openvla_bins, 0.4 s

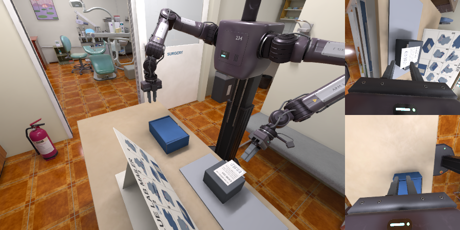R -121 -88 921, -3 83 56, 86 -27 44, 20. L 312 182 659, -61 79 8, -58 -38 -72, 40. Base. Camera 635, 2 -82 -57

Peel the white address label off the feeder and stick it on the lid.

128 128 128 128 128 128 47 107 147 127 128 128 128 93 128 128 128
